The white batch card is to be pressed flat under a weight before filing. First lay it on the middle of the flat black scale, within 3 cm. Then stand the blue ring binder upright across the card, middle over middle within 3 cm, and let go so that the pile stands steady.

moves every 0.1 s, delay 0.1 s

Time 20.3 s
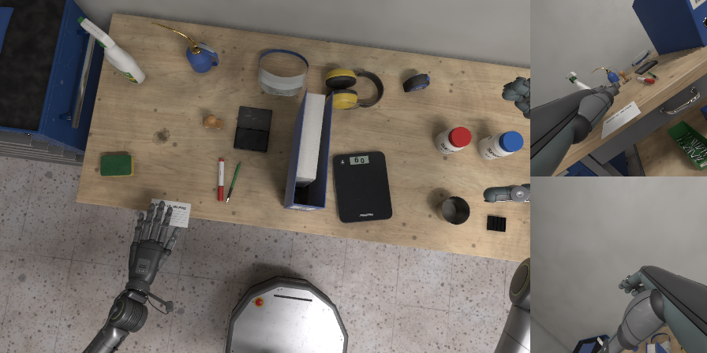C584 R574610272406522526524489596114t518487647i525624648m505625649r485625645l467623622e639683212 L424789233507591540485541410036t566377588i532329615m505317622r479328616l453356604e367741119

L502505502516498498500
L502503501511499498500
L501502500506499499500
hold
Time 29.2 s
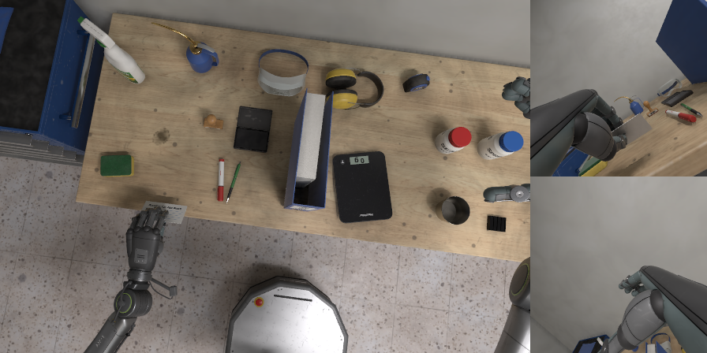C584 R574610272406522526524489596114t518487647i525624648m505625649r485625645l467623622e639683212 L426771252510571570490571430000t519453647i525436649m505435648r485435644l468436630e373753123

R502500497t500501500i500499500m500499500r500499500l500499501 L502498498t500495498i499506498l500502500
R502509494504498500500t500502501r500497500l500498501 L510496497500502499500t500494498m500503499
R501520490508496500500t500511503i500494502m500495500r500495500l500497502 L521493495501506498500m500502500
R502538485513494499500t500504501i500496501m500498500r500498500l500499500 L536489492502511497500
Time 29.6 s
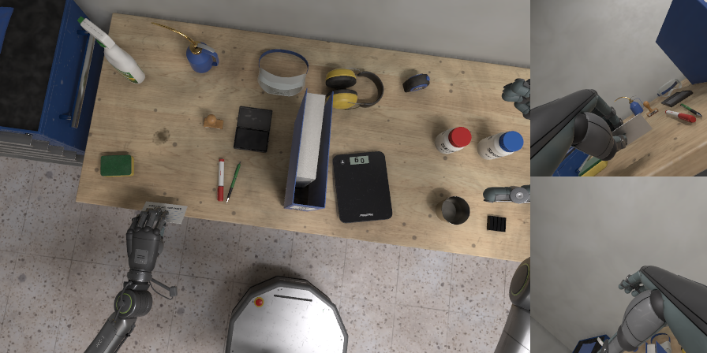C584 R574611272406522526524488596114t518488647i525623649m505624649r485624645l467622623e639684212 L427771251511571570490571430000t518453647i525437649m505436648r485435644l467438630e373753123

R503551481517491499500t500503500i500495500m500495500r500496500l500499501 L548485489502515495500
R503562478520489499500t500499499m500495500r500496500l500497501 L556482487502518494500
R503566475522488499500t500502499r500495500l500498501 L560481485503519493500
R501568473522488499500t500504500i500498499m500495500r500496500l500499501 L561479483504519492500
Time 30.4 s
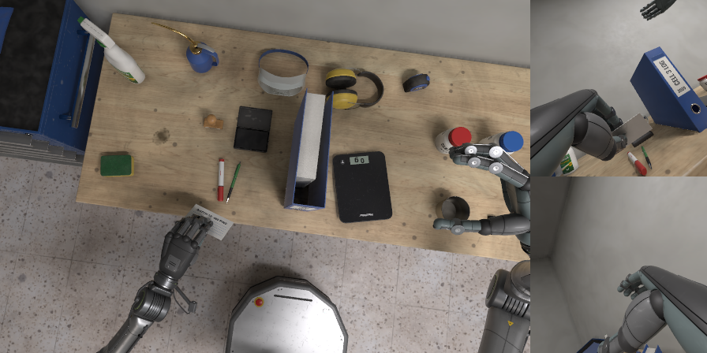C584 R574648258402516514504448585095t518501649i525613650m505614649r485613645l467616626e652730199 L462760244544562565476577441000t518453647i524437649m505437649r485435644l467438630e383768128

R498566468522492500500t500498499i500498499m500495500r500495500l500496502 L559476479506520489500
R497566467521493501500i500496500m500495500l500495502 L558476478506521489500
R497566467520494501500t500504500i500494500m500495500r500495500l500496501 L557476477507521489500
R497566467519495501500t500504500i500495500m500495500r500495500l500496501 L555477478507521489500m500502498
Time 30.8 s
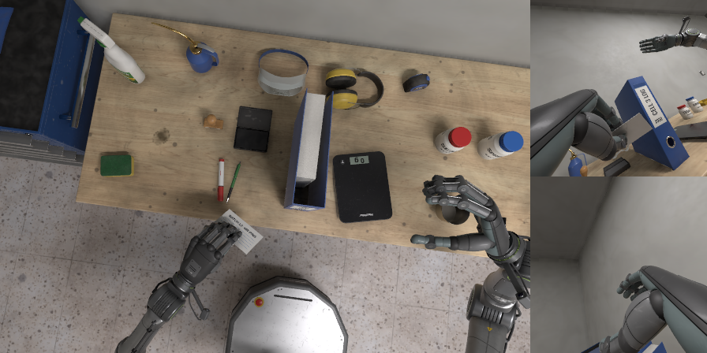C584 R573670247401514509496428569086t518503648i525608649m505608649r485608645l467610629e651754186 L483752237564552557474584452000t518453647i524437649m505437649r485435644l467438630e396781132

R498566467519496501500t500504500i500495500m500495500r500495500l500496501 L554478479507521489500
R498565467518496501500t500504500i500496500m500495500r500495500l500497500 L551480480508521489500
R498565466518497500500t500504500i500495500m500495500r500496500l500496500 L549481481508521489500
R498565466519497501500t500504500i500495500m500495500r500496500l500496500 L546482482509521489500
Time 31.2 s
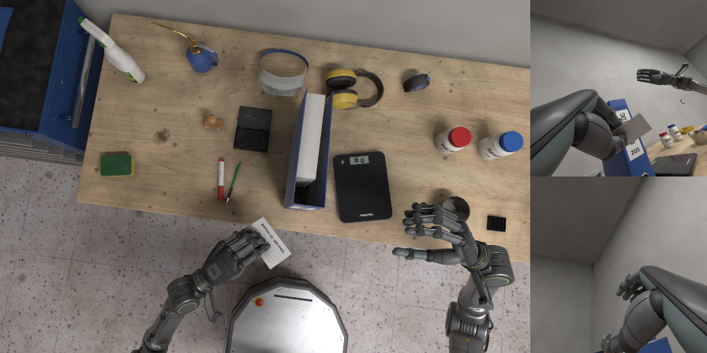C584 R572692236401511507495415552076t518508648i525602649m505602649r485602645l467604630e645775171 L501745230581539544475590465000t518453647i524437649m505437648r485435644l467438630e414793139

R497565465520497501500t500504500i500495500m500495500r500496500l500496500 L544483484509521489500
R496564464521497502500t500504500i500496500m500495500r500495500l500496500 L542483485509520489500
R493562465522497502500t500504500i500496500m500495500r500495500l500496500 L541484486509520489500
R490553469523497503500t500504500i500496500m500496500r500495500l500496500 L541485486510520488500
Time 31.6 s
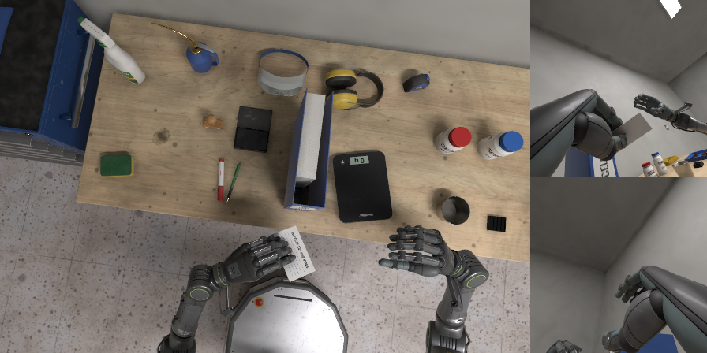C584 R571713225401508507495405532065t518512648i525596649m505596649r485597645l467599630e636790154 L517739224593524527481596480000t518453647i524437649m505437648r485435644l467438630e435801145

R486543475523497504500t500504500i500495500m500496500r500496500l500496500 L540487487510520488500
R485529483519497503500t500504500i500495500m500496500r500496500l500495500 L538488489509519489500
R485517490515498503500t500505500i500495500m500495500r500496500l500495500 L535489490509517490500
R489508495t500508500i500495500m500495500r500495500l500495500 L529490492507514492500
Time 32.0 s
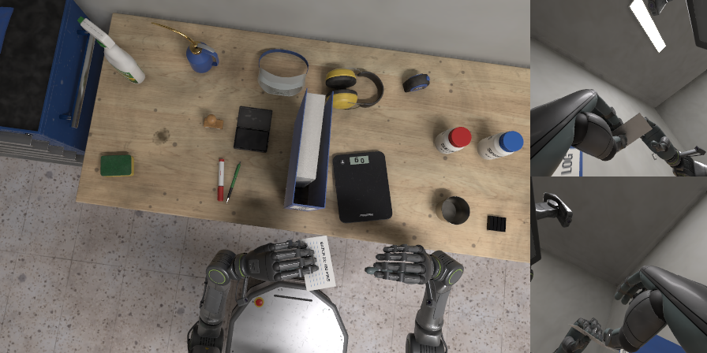C584 R568729217400501507499400508055t518517648i525590649m505591649r485591645l467593630e623798144 L531734219599509508491599494000t518453647i524437649m505437648r485435644l467438630e457804152

Rt500510500i500495500m500495500r500495500l500495500 L522492493506511493500
Rt500505500i500495500m500495500r500495500l500496500 L513495495
Rt500504500i500497500m500497500l500497500 L506497497502504498500
Rt500505499i500497500
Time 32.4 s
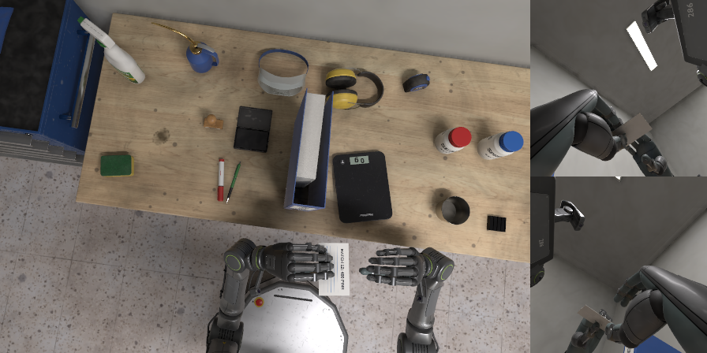C584 R565731216400499506501400500040t518526648i525584649m505584649r485585645l467587630e619799145 L539731217600501495499600502000t518453647i524437649m505437648r485435644l467438630e471803157

Rt500501500i500499500
Rt500502500i500499500m500499500
Rt500499500i500501500m500499500
Rm499500500
Rm500501500
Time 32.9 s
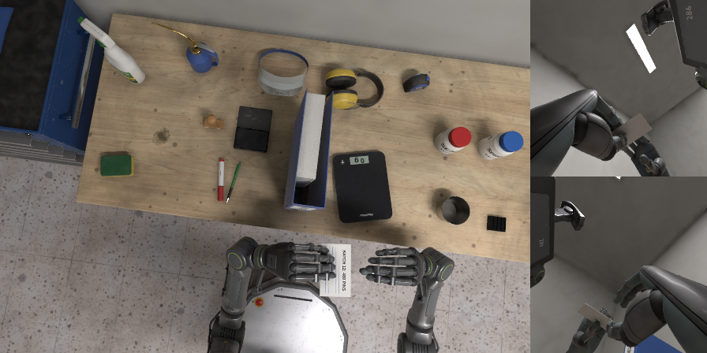C584 R565731216400500505501400500036t518529648i525582649m505582649r485584645l467586630e619799145 L539730217600500493500600503000t518453647i524437649m505437648r485435644l467438630e471802158

R499499498 L499501499
hold
hold
Lt499494499m500502499
hold
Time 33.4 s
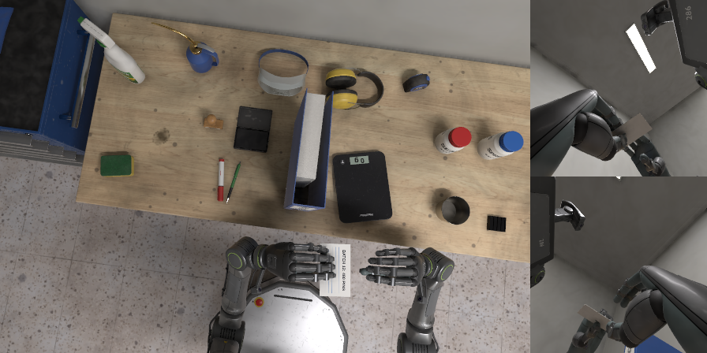C584 R565731215400500505500400500037t518528648i525582649m505583649r485584645l467586630e619799145 L539731217600500493500600503000t518453647i524437649m505437648r485435644l467438630e471803157

hold
hold
R491499500
R481499500
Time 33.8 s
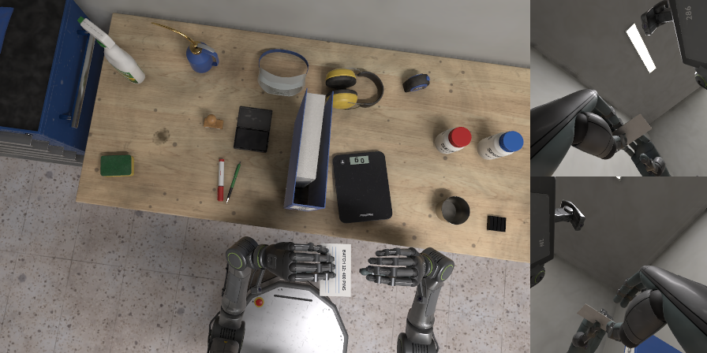C584 R565731215400500505501400500037t518528648i525582649m505583649r485584645l467586630e619799145 L539731217600500493500600503000t518453648i524437649m505437648r485435644l467438630e471803157

R473499501501499499500
R470499501t500501500i500499500m500498500r500498500l500498500
R471499502m500499500r500497500l500497500
R474499501t500505500i500498500
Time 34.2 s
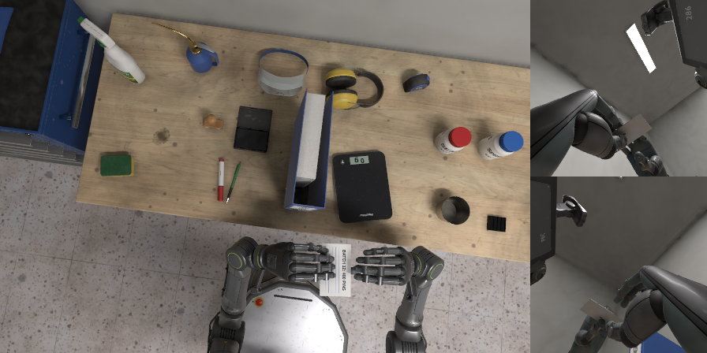C584 R557731216400500504500400500036t518529648i525582649m505582649r485583645l467585630e610799146 L539731217600500493500600503000t518453648i524437649m505437648r485435644l467438630e471803157

R482499501t500501500i500499500m500499500r500499500l500499500
hold
R497499499t500503499i500497499m500498499
Rt500501500i500499500m500499500r500499500l500499500
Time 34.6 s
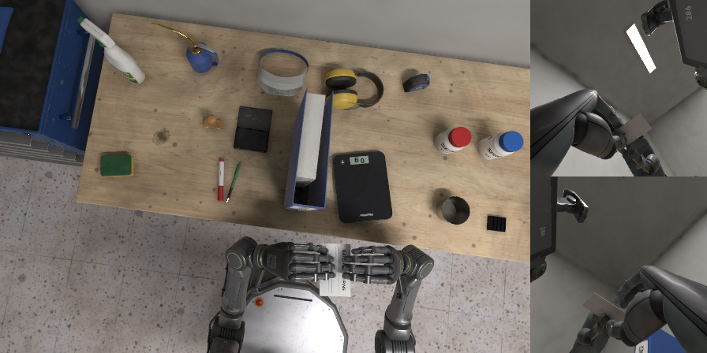C584 R551731217400500504500400500033t518530648i525581649m505581649r485581645l467583630e602800147 L539731217600500493500600503000t518453648i524437649m505437648r485435644l467438630e471803157

Rt500503500i500496500m500496500r500495500l500495500
Rt499502501
Rt500503500i500496500m500495500r500495500l500495500
Rt500504500i500496500m500495500r500495500l500495500
Rt500504500i500496500m500495500r500495500l500495500
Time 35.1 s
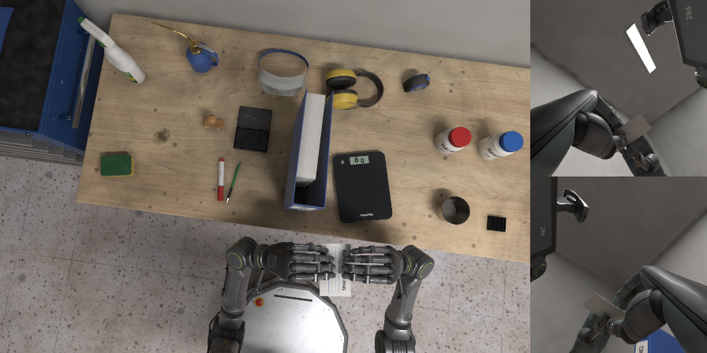C584 R551731217400500504500400500025t518534648i525576649m505577649r485576645l467578630e602800147 L539731217600500493500600503000t518453648i524437649m505437648r485435644l467438630e471803157

Rt500504500i500496500m500495500r500495500l500495500
Rt500504500i500496500m500495500r500495500l500495500
Rt500504500i500496500m500495500r500495500l500495500
Rt500504500i500496500m500495500r500495500l500495500
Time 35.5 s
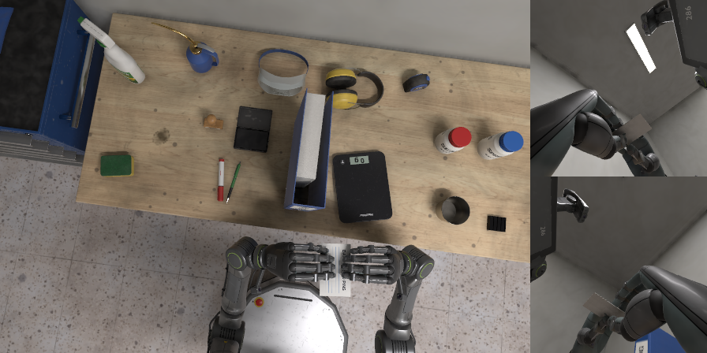C584 R551731217400500504500400500014t518539648i525571649m505571649r485570645l467572630e602800147 L539731217600500493500600503000t518453648i524437649m505437648r485435644l467438630e471803157

Rt500504500i500495500m500495500r500495500l500495500
Rt500504500i500495500m500495500r500495500l501495500
Rt500504500i500495500m500495500
Rt499504500i500495500
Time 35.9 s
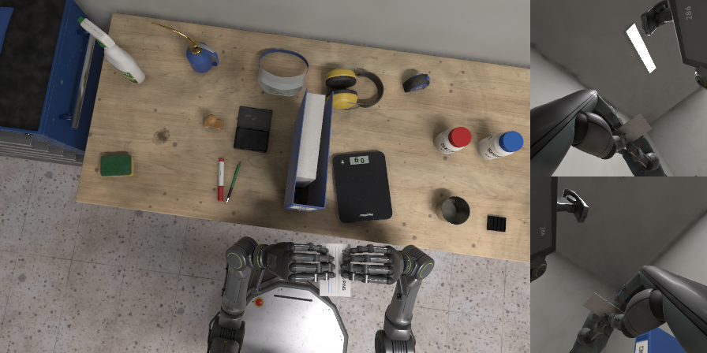C584 R551731217400500504500400500004t518544648i525566649m505564649r485564645l467566630e602800147 L539731217600500493500600503000t518453648i524437649m505437648r485435644l467438630e471803157

Rt499501500i500497500m500499500l500499500 Lt500495499i500505499l500501500
Rt500504498i500499499m500499499r500496500l500497500 Lt500498500i500502500m500501500l500501500
Rt501508497i500498498m500498498 Lt500501500i500500499m500499500l500499500
Rt501511496i500496498 Li500499499r500499500
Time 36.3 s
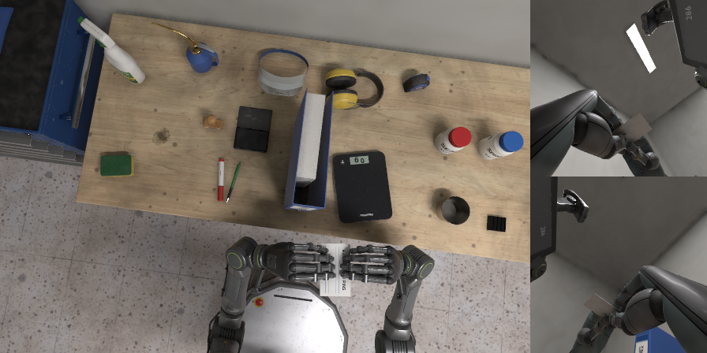C584 R551731217400500504500400500000t518545648i525563649m505562649r485561645l467563630e602800147 L539731217600500493500600503000t518454648i525437649m505437648r485435644l467439630e471803157

Rm500498499r500498499 Lt500501499i500499499m500498500r500498500l500498500
Li500499500m500498500l500498500
Lt500503500i500497500m500496500r500496500l500496500
Ri499494497m500498499 Lt500507500i500492500m500493500r500493500l500494500
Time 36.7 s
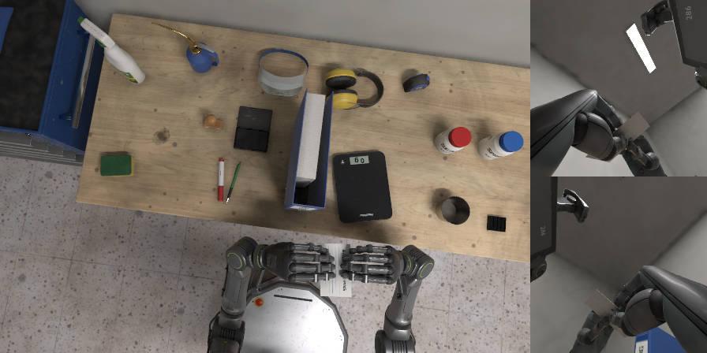C584 R551731217400500505500400500000t518547647i525564649m505562649r485559645l468561630e602800147 L539731217600500493500600503003t518456647i525435649m505435648r485434644l467437630e471803157

Lm500493501l498489500
Lm500495501r500495501l500490500
L498499499m500497501l500492500
L492499500t500503501i500496501m500495501r500496501l501494500
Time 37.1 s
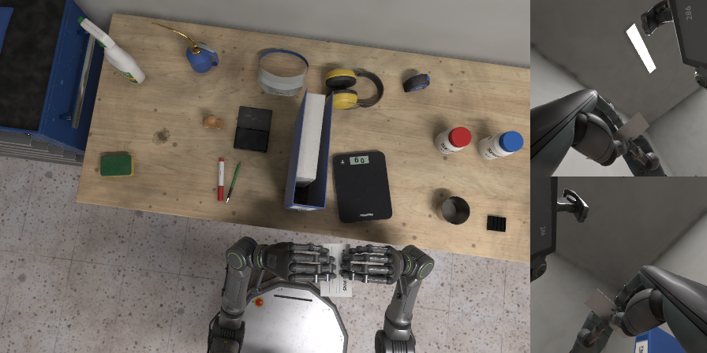C584 R551731217400500504500400500000t518547647i525564649m505562648r485559645l468561630e602800147 L539731217600500493500600503017t518462648i525427649m505428648r485427644l466427630e471803157

L484499500
L476499501t500502500
L472499501
L473499500
